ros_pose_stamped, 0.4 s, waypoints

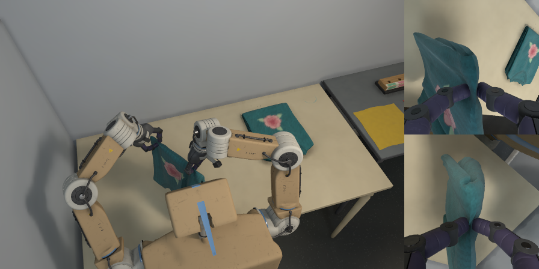R 270 -29 411, 6 22 -97, -54 83 16, 1, tips 0 -10 143, 0 7 144. L 426 69 410, 22 -43 -88, 43 -77 48, 3, tips 0 11 144, 0 -8 143. Base. Camera -322 85 1409, 59 -15 -80, -28 -96 -3
right_pose: {position: {x: 0.2701, y: -0.0289, z: 0.4107}, orientation: {x: -0.276, y: 0.954, z: 0.100, w: 0.059}}
right_gripper: {position: 0.0006}
right_thumb: {thumb_x: 0.0000, thumb_y: -0.0098, thumb_z: 0.1431}
right_index: {index_x: 0.0000, index_y: 0.0074, index_z: 0.1436}
left_pose: {position: {x: 0.4257, y: 0.0693, z: 0.4100}, orientation: {x: 0.939, y: 0.241, z: 0.054, w: 0.241}}
left_gripper: {position: 0.0026}
left_thumb: {thumb_x: 0.0000, thumb_y: 0.0114, thumb_z: 0.1439}
left_index: {index_x: 0.0000, index_y: -0.0078, index_z: 0.1430}
base: {forward: 0.0000, left: 0.0000, turn_left: 0.000}

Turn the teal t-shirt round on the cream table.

right_pose: {position: {x: 0.2828, y: -0.0469, z: 0.4134}, orientation: {x: -0.371, y: 0.922, z: 0.050, w: 0.096}}
right_gripper: {position: 0.0000}
right_thumb: {thumb_x: 0.0000, thumb_y: 0.0120, thumb_z: 0.1304}
right_index: {index_x: 0.0000, index_y: -0.0244, index_z: 0.1220}
left_pose: {position: {x: 0.4166, y: 0.0792, z: 0.4124}, orientation: {x: 0.911, y: 0.322, z: 0.052, w: 0.253}}
left_gripper: {position: 0.0000}
left_thumb: {thumb_x: 0.0000, thumb_y: -0.0124, thumb_z: 0.1307}
left_index: {index_x: 0.0000, index_y: 0.0247, index_z: 0.1216}
base: {forward: 0.0000, left: 0.0001, turn_left: 0.000}
